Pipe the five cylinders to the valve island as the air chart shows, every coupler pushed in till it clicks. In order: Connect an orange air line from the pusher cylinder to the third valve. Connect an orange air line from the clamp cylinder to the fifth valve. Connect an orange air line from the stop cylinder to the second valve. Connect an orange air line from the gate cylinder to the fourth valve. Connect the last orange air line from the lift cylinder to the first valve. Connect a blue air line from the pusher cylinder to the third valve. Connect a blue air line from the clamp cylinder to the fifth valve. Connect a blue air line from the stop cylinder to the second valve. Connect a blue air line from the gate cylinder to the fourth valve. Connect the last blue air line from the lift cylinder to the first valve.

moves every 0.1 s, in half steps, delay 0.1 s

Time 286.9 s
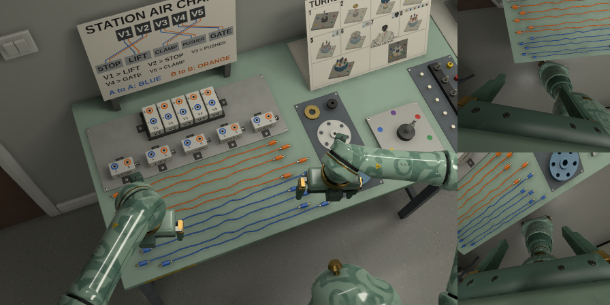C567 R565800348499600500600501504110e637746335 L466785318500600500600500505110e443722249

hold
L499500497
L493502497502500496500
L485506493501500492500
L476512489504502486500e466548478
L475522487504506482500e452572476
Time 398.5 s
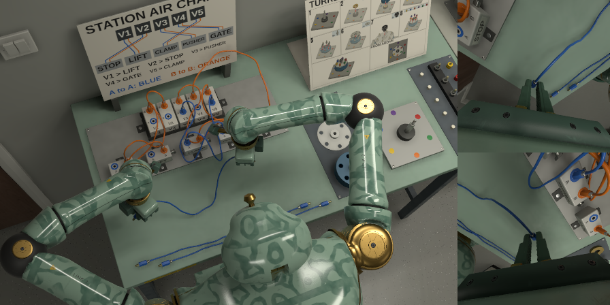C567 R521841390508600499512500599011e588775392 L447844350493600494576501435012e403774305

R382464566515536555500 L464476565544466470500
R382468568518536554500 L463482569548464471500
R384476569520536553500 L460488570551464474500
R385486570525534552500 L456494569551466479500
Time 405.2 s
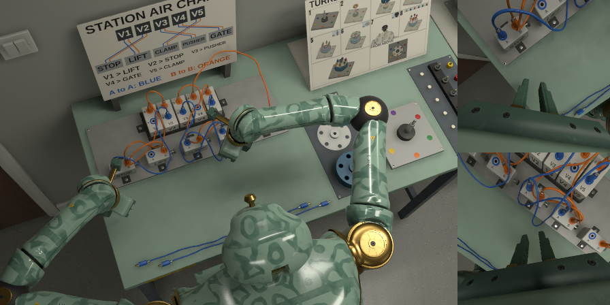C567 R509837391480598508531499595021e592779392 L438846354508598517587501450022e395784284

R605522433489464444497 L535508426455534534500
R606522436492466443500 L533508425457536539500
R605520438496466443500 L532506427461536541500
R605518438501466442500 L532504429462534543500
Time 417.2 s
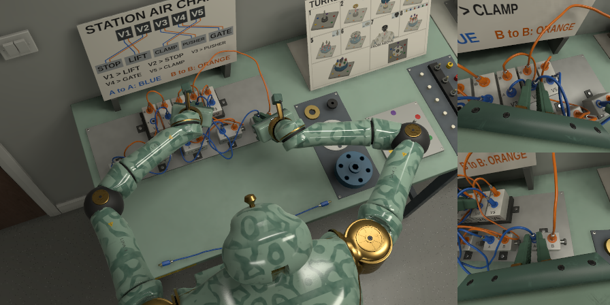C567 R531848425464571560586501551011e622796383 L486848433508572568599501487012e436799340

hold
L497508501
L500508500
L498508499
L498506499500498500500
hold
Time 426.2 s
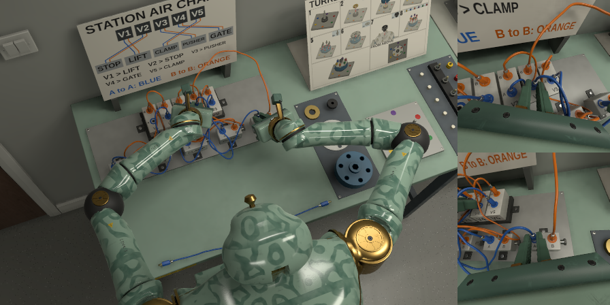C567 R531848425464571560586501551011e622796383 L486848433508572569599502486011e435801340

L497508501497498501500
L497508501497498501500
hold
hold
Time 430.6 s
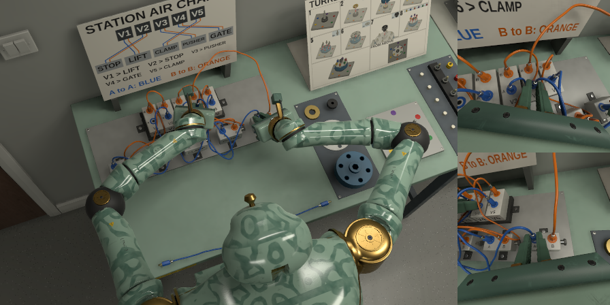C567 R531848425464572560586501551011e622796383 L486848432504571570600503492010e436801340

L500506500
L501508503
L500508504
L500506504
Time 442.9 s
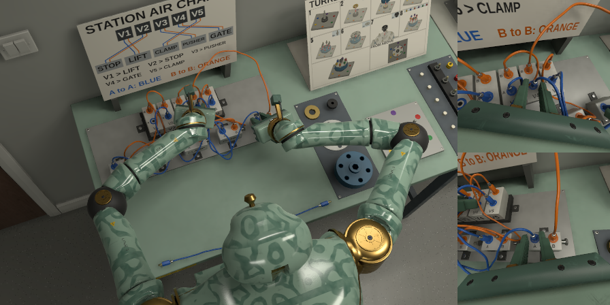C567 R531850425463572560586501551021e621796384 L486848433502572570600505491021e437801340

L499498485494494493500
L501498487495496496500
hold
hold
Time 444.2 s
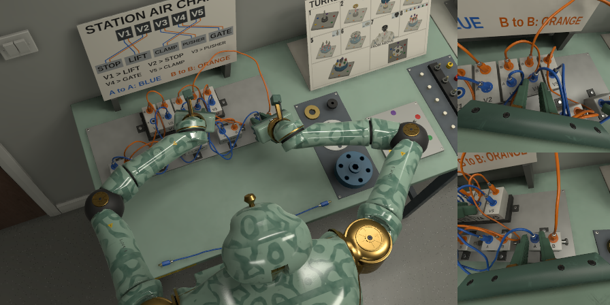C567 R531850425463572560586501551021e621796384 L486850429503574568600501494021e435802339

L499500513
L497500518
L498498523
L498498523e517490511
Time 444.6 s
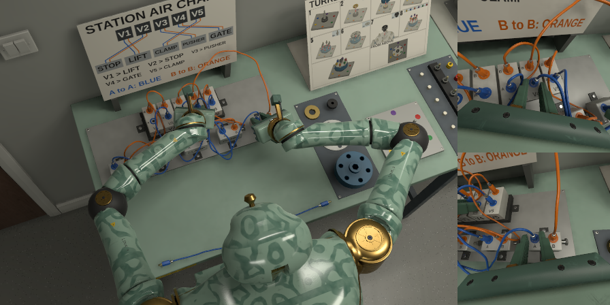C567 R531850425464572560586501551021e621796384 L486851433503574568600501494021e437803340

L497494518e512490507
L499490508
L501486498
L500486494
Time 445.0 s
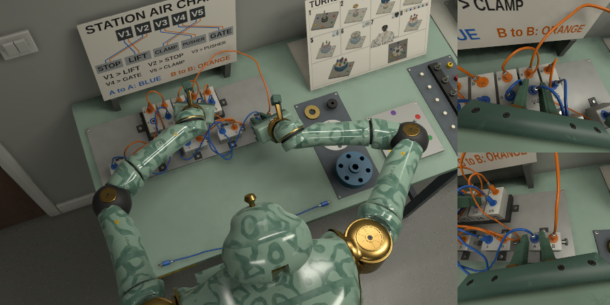C567 R531850425463572560586501551021e621796383 L486850436503574568600501494021e440801342

L500490489
L502494484
hold
hold
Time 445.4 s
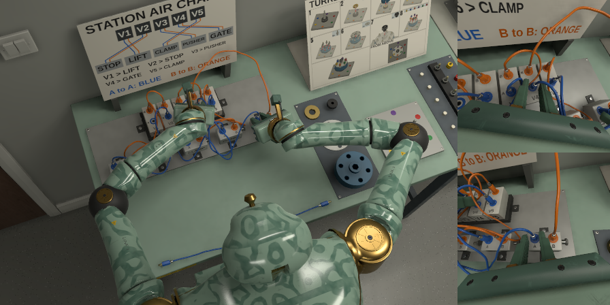C567 R531850425463572560586501551021e621796383 L486848433503573568600501494021e438800341

hold
hold
L499498497500500500479
L499500497
L501500498
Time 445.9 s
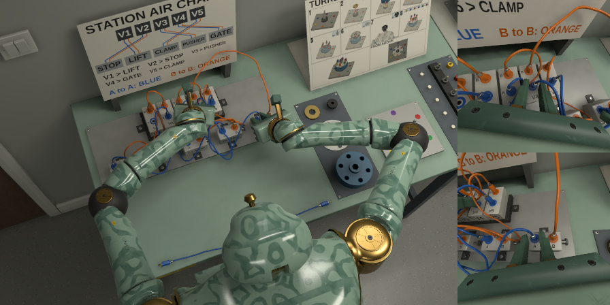C567 R531850425463572560586501551021e621796383 L486848433503574568600501494010e438800341

hold
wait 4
L501510498
L501520498
L501526498
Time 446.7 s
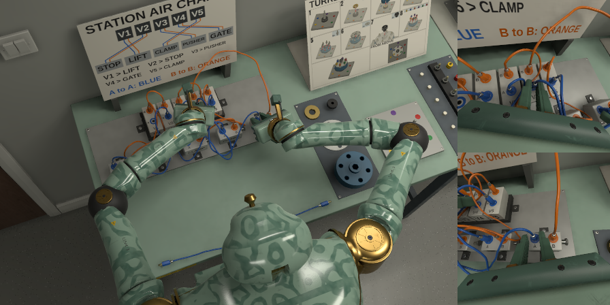C567 R531850425463572560586501551021e621796383 L486848433503573568600501494010e438801341

L501532498
hold
hold
L499514497
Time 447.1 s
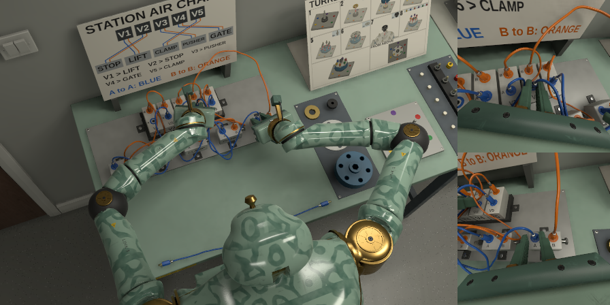C567 R531850425463571560586501551021e621796383 L486849433503571570600501494010e437802340

L499500497
L501498496
hold
hold
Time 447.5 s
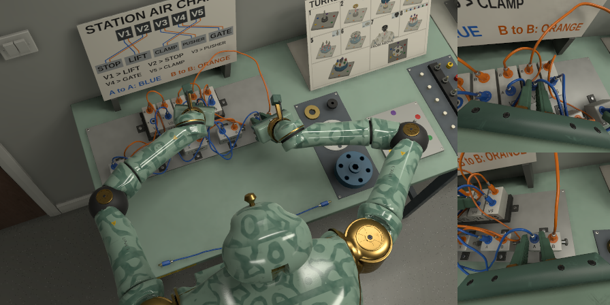C567 R531850426464572560586501551021e621796384 L486849434503573568600501494010e438802341

L500496496
L501498498500500500500
hold
hold
hold
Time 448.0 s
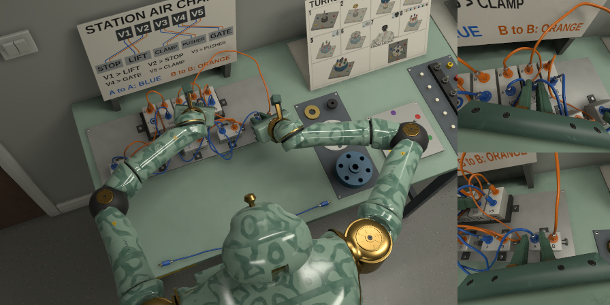C567 R531850425463572560586501551021e621796383 L486849434503573568600501494010e438802341

L501498498500500500512
hold
hold
hold
hold
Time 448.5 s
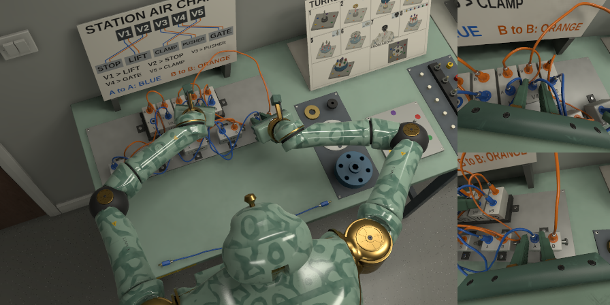C567 R531850425463572560586501551021e621796383 L486849433503573568600501494022e438802341

R502496494 L497494490
R504490491 L496486477
R509480482 L497472458
R514470473499500497500 L498462439497500501500
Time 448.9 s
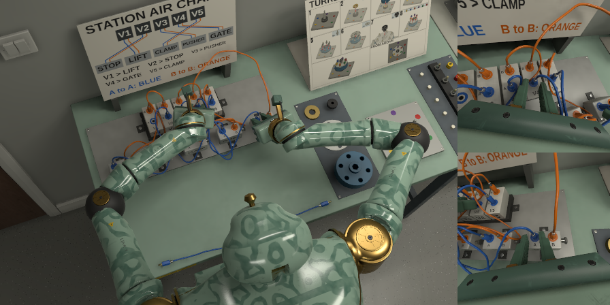C567 R531849424463572559586501552021e622796383 L486847430503573568600501494022e436801340

R521466463493494495500 L497454419491504501500
R527468452486486491500 L496454404484510502500
R530480443480478484500 L497462396474518505500
R534492438473470477500 L498474394466526506500
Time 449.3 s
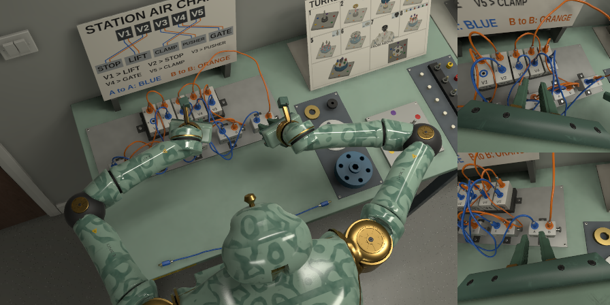C567 R536842415463577552582500557021e627792380 L485838412505578562599502489022e426795334

R538502435468464471500 L496490393456530509500
R540508430465460467500 L492504392453532512500
R542512428467458464500 L491514389451534516500
R544512429470458461500 L488520391452534518500
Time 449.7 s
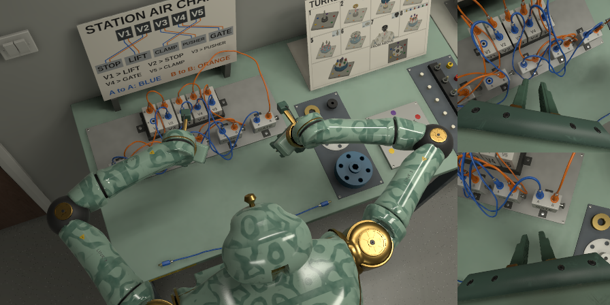C567 R545843401472593524564499577021e631786377 L484837390510594534595502467022e419786329

R548512431473458458500 L487522390453534521500
R549510433476458456500e468472518 L485522389455534523500
R549508435479458453500 L484522391458534527500
R550508436484458451500 L481520392459534529500
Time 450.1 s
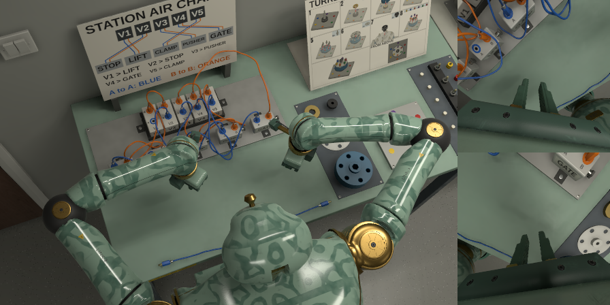C567 R555846387498600502536499593021e628782379 L480841366499600501583501444022e419780328

R552506438487458450500 L480518391460534532500
R551504440491458451500 L481516394463534535500
R550504442495458451500 L479516398466534538500
R549504446500458451500 L479516398468534539500
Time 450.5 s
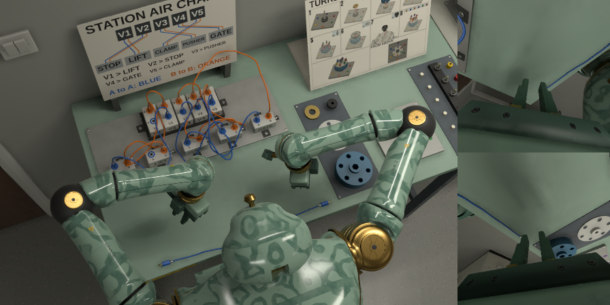C567 R565848374533595499505499600021e618776384 L476845344473594478566502425022e424774332

R545506451502460449500 L479520404470532538500
R540510457505462453500 L479522415472532539500
R531516469506466462500 L483526433478526534500e572516541
R523522479506474472500 L487528450486520527500
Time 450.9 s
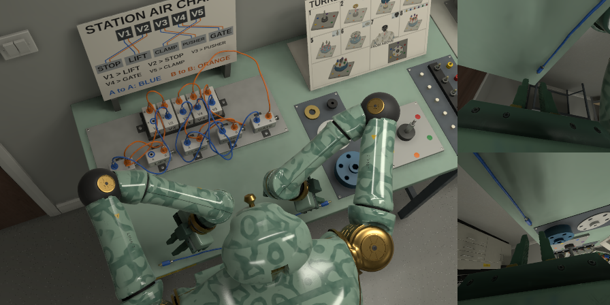C567 R575850364561577516476499597021e596772390 L472850325442576471546501411022e439771340

R512524485505484482500 L493526469490512515500
R505520493502492490500 L497522486495506507500
R501514498 L500516494
R501508498 L501508498499500502500
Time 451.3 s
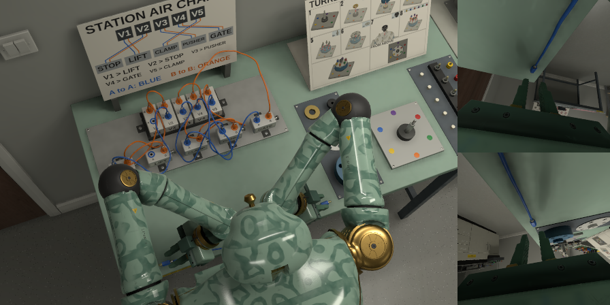C567 R577855361568569525466500594021e581776392 L470855319432568472539500408022e448776345

R501502498
hold
L501500498
hold
hold
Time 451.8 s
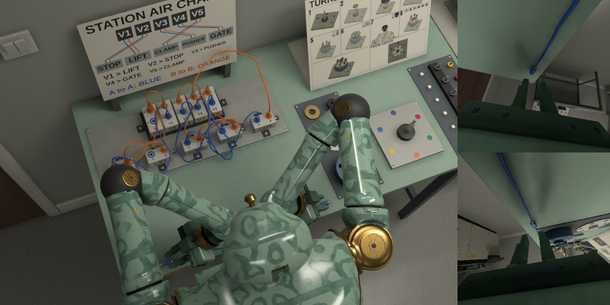C567 R577855361568569524466500594021e580777392 L470856319432568471539500408022e449777345

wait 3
R503498499
hold
R503500499
hold
hold
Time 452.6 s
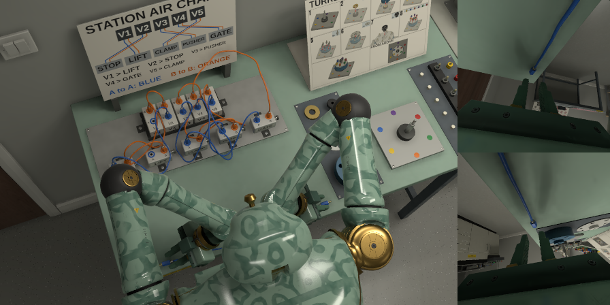C567 R577855361568569524466500594021e581777392 L470856319432568471539500408022e449777345

R507514505 L493516502500504500500
R511528511503498499500e515532506 L484530502501506498500
R510530508e511538504 L488532504501506498500
R504526501500498500500e503526503 L496526500
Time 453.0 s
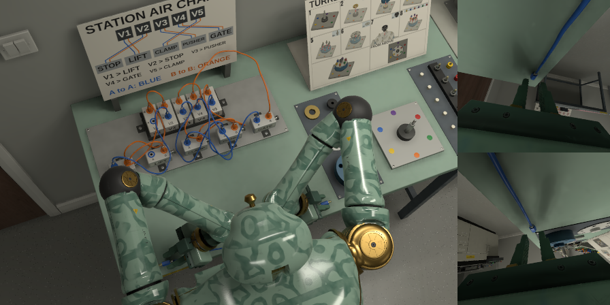C567 R579859363568569525465500594021e582780392 L468860320432568473536500407022e448780345

R502520501 L501520498
R500514500 L500514500
hold
hold
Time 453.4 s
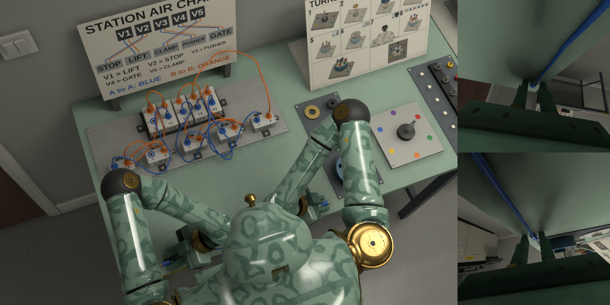C567 R579863363568569526465500594021e583785393 L468864320431568474535500406022e448784345

hold
R501502498499500502478 L500502500500500500478
hold
hold
hold
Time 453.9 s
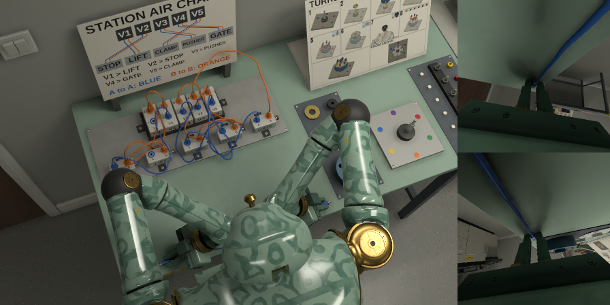C567 R579863363568569526465500594012e583785393 L468864320431568474535500406012e448784346

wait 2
R494492500499502502500 L503492499501498498500
R483480500498504506500 L507480503502496494500
R464464505496508511500 L508466514505492487500
R444458513495512519500 L508458523510488480500e445468475
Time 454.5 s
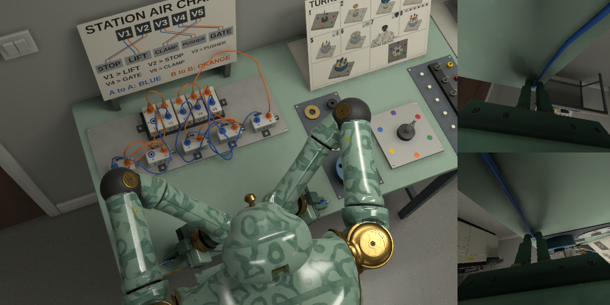C567 R578861363567571524466500594011e583783393 L469862321433569474536500407012e447782345

R420458525493516529500 L503458536513484473500
R403460535490520537500e543482495 L497462546517480468500
R394464543491522541500e542496497 L492466555520478465500
R391470548492524542500e524508499 L490472558523478464500
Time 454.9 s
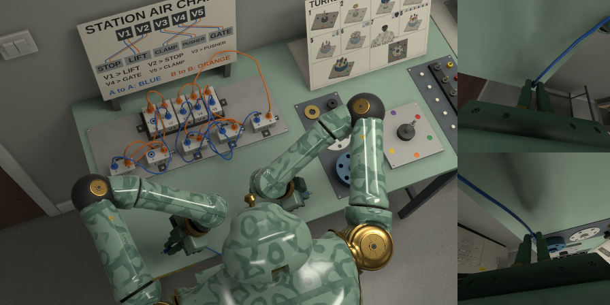C567 R561852368553584513477499597011e590775392 L470853328451583474547501412012e431776337

R386472551496524544500 L487472561524476464500
R386474551497524546500 L487472561526476465500
R386472552499524547500 L486470565527476468500
R385472554500524545500 L486470565529476468500
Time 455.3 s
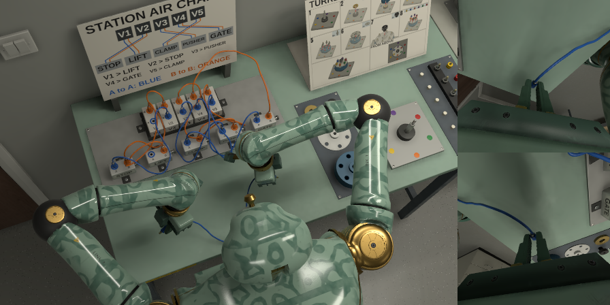C567 R537845379525597502495500600011e592777392 L467847341479596484562500422012e413778322

R385470554502522544500 L486472565531478469500
R385470554506524545500 L483476566533478470500
R384468556508524546500 L482480570532476472500
R383470558509524544500 L483484573534476472500
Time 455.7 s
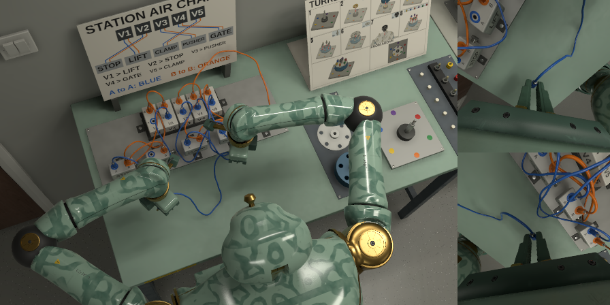C567 R512838390494600501512500599011e588781393 L463841356503600504575501434012e404783310

R383476558511524545500 L482492575535476475500
R383480558513524544500 L480496574537476476500
R385488559515524544500 L478496575539476476500
R385498559518524543500 L478496575540478479500
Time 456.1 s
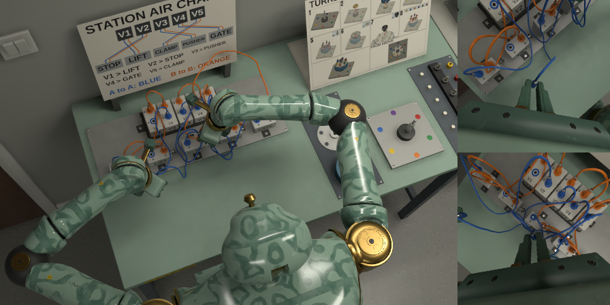C567 R487832403464593511530501595011e579787393 L459839372518593531586500449012e400791302

R392508557517522539500 L479502571537480482500
R403514551517518534500 L481506566533480487500
R423522539513514527500 L490514554525486490500
R444528528511510517500 L497522542518490492500
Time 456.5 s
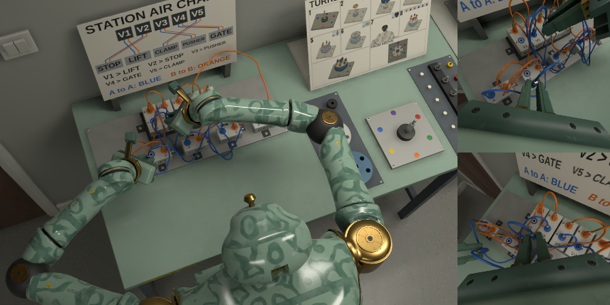C567 R464833416443578527545501590011e567796391 L453840387522579557593501463012e399799298

R463530518505506508500 L502528529
R477528508502502505500 L507528520
R488522504 L508522512
R495514502 L506514507
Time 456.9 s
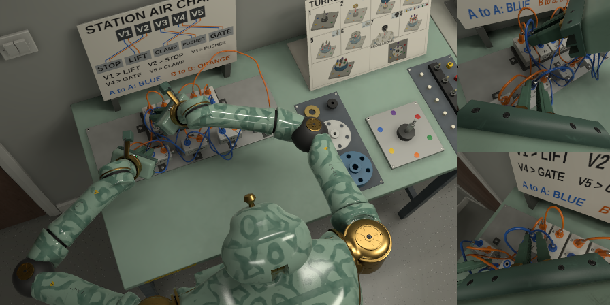C567 R455839421439572533549501587011e560801388 L453845395522574564594500467012e400804299

R496508500
L502502501
R498500499
hold
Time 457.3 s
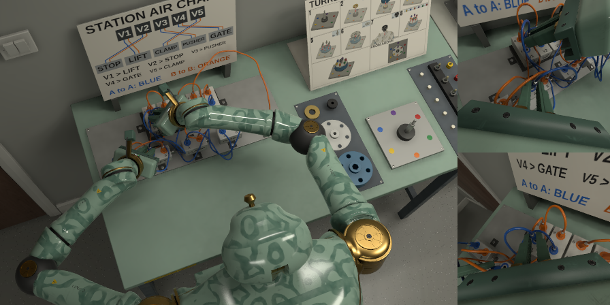C567 R454841421439571533549501587011e559803388 L454847396522574564594501467012e401805300

hold
R501502498 L503502499
R500506500 L503508499
R500510500 L501510498
R501510498 L500510500
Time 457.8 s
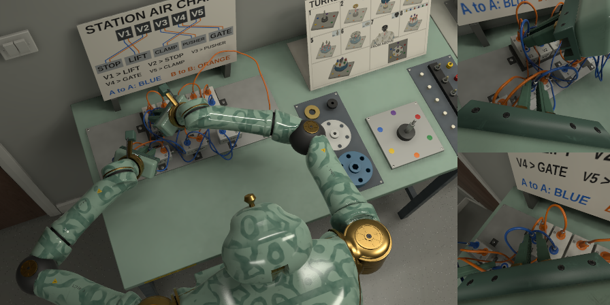C567 R454842421439571533549501587011e559803387 L454848396522574564594500467012e401806301

R501510498501500498500 L500510500
R500510500 L501510498
R498512499 L501510498
R501512498 L500510500
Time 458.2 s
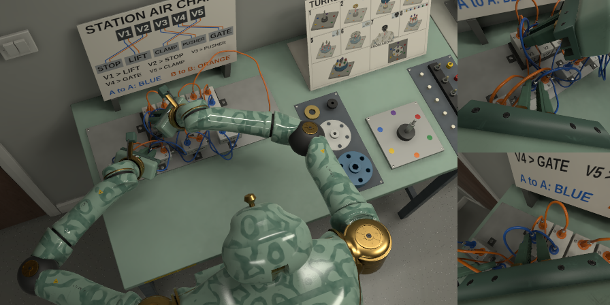C567 R454844421439572534549501587011e559804387 L454850396522574564594500467012e401807300

hold
L500508500
hold
hold
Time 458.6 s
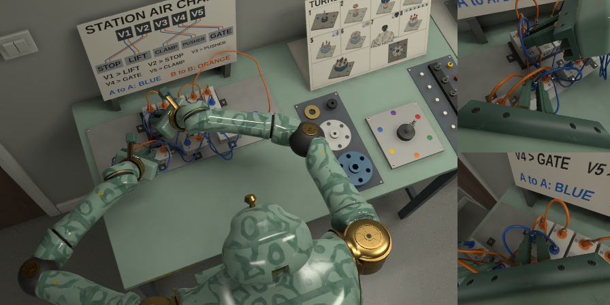C567 R454845421439571534549500587011e559805387 L454851396522573564594501467012e401807300

R500514500 L500512500
R500522500 L500520500
R500526500 L500526500
R500530500 L500530500
